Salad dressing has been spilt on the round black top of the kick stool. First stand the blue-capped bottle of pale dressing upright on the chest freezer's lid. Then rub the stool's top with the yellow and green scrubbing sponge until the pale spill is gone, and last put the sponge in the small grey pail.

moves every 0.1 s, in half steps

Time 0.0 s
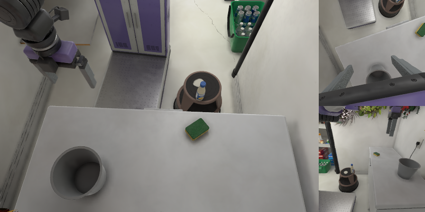C563 R431630337500600500599500484110e353578369

R500498502
R503502505
R510508509500500500497
R523522518502502499500
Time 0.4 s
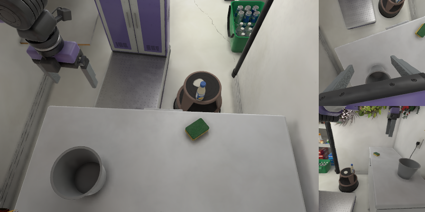C563 R432632338500600500599500484107e354578368

R535536527502506499497
R547550536502508499500
R555560544505508497497
R560568549507510496500
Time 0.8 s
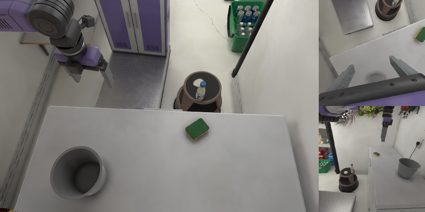C563 R443644346502600503598499478101e358582363

R564570552507512496497
R564568552506512493500
R564568550508512494497
R564568550508514494500
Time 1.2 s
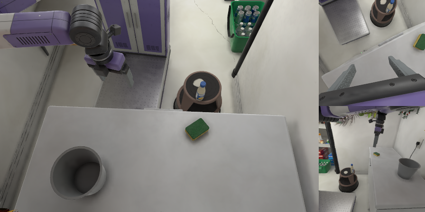C563 R457660357506599509595497468095e367591355

R564568550508514494497
R564568550508514494500
R564568550510516494497
R564568550510516494500
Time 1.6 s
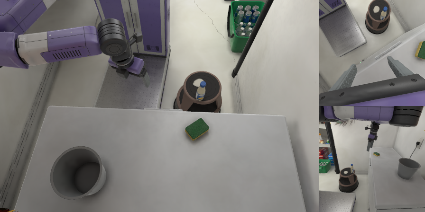C563 R472676367511598514590496457089e378602347

R564568550508516492497
R564568550508516492500
R562568549510516492500
R562568549510518494500
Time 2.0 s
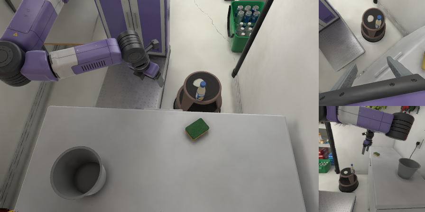C563 R486692378518596520584495446086e389616344

R564568550508518494500
R564568550508516492500
R564568550510516492497e544584514
R563568548510518494500e544584521
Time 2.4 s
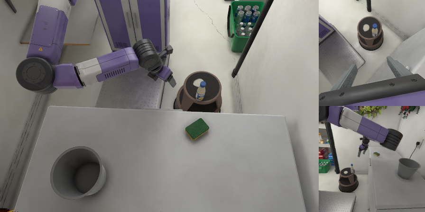C563 R500708389526594524576496435083e401633345

R565568548508516494500
R562568549508516494500
R564566550508516492500
R565566548508516494500
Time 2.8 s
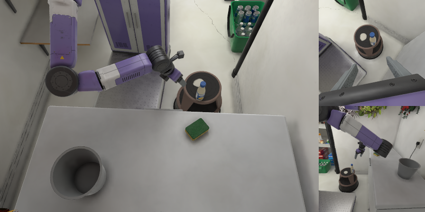C563 R514723399533591526568497426083e411650351

R563568546506514493500
R563568548506512493500
R563568548506512493500
R563568546505512495500
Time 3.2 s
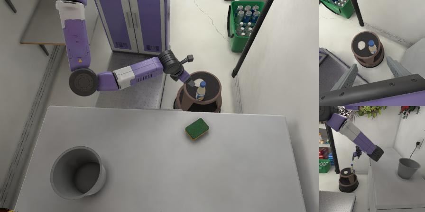C563 R527737409538588528561498421083e422664360

R563566546505512495500
R558560540505510495500
R550552534503508497500
R535536525501506496500
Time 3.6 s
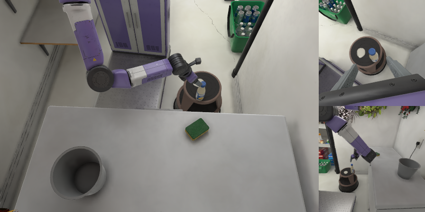C563 R540752419542586528555501417083e432674371

R523522516
R513508505500502498500
R504500501
hold
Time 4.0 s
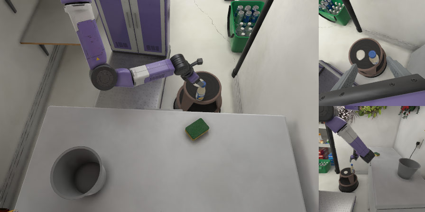C563 R543754420543586528554500416083e435676374

hold
hold
hold
hold
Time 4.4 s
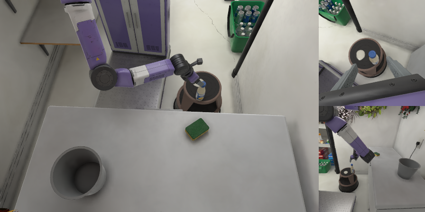C563 R543754420543586528554500416083e435676374

R500494500
hold
hold
hold
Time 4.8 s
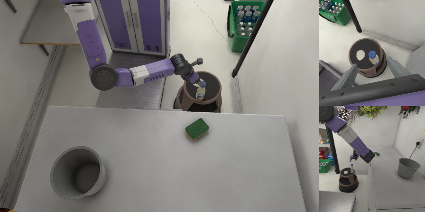C563 R543754420543586528554500416083e435676374

R498502500e497508503
R498516500e497522503
R500534500e500536502
R500546502e501544502
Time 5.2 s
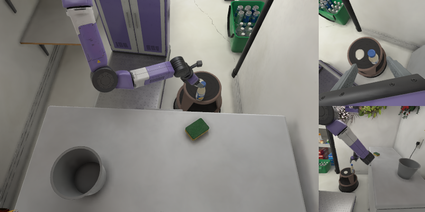C563 R543760420543586528554500416083e435680374

R500548502e501544502
R498544500e500542500
R498538500e500542500
R500532500e499540498
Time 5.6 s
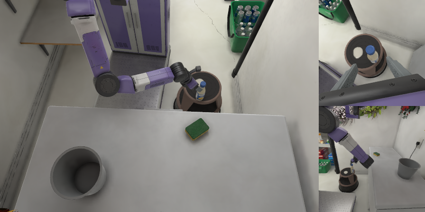C563 R543770420543586528554500416083e435690375

R500520502e499534496
hold
hold
R500498500
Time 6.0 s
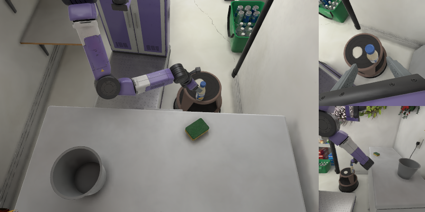C563 R543771420543586528554500416083e434694374

hold
hold
R503506503
R507518506
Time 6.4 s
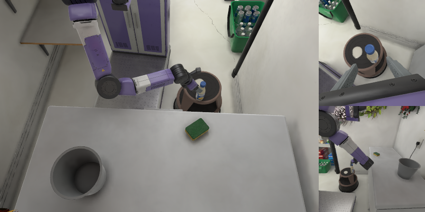C563 R543773420543586528554500416083e435694374

R516534512
R525548516
R532560520
R534566522
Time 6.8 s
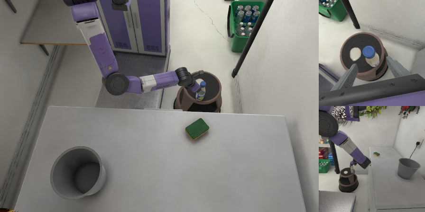C563 R549785424543586528554501416083e442696380

R532562520
R529554517
R522542513
R516532510
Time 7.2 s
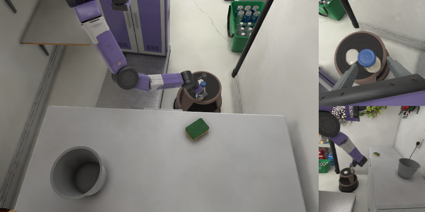C563 R555796427543586528554501416083e452698388

R514524509
R510516509
R503506503
R500500500
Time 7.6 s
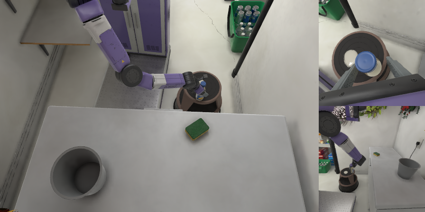C563 R557800429543586528554500416083e456698391

R500498500
R500498502500500500494
hold
hold
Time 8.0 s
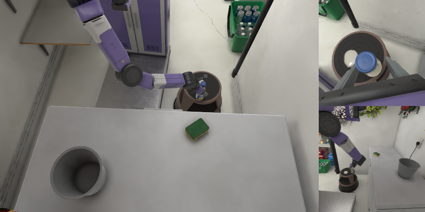C563 R557800429543586528554501416077e456698391

R500496500498500500494
hold
R498498500500500500494
hold
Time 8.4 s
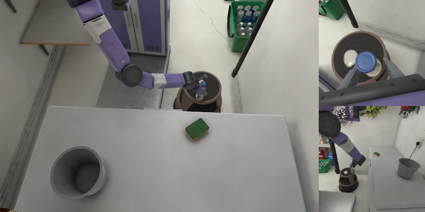C563 R557800428543586528554500416065e456698391

R500498500500500500494
hold
R500496502500500500494
hold
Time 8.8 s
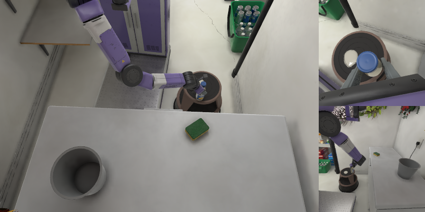C563 R557800429543586528554500416053e456698391

R498498500500500498494
hold
R500498500500500500500
hold
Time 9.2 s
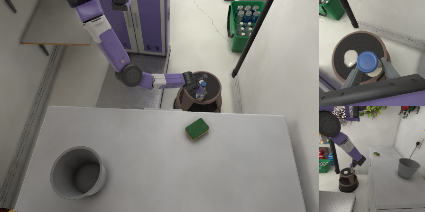C563 R557800429543586528554500416053e456698391

hold
hold
R500488500
R500474500
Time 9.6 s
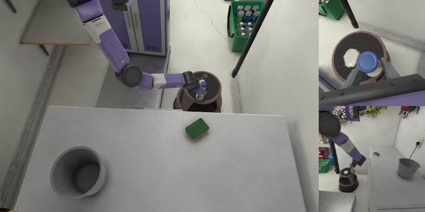C563 R557798429543586528554500416053e456698391

R500450498
R501426494
R508408483500504500500
R514398477500510500500
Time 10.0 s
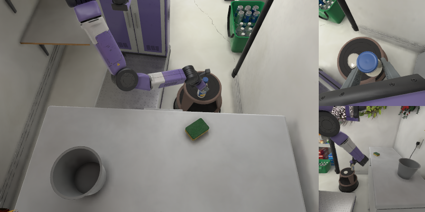C563 R558783426543586526552500415053e452696384

R520394468500514498500
R523396462500514498500
R524396460502516500500
R524396460502518500500
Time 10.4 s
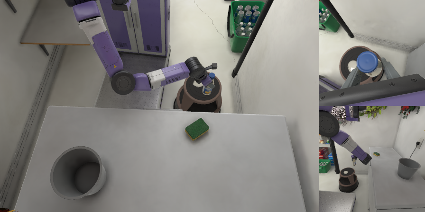C563 R563760418546586522542501409053e451691377

R522398460500520498500
R522398460499522498500
R522398458500524500500
R521398456500524500500
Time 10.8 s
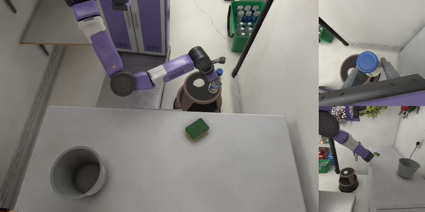C563 R568739408549586513525500403053e453685372

R520400451500526500500
R520402449500526498500
R519404445500528498500
R516406440500530500500
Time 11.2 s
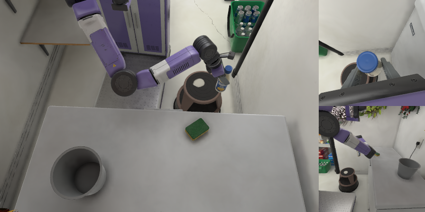C563 R572718396551586503504501400053e458677367

R515408436498530500500
R514412433498530500500
R513416427500530498500
R512420421500530498500
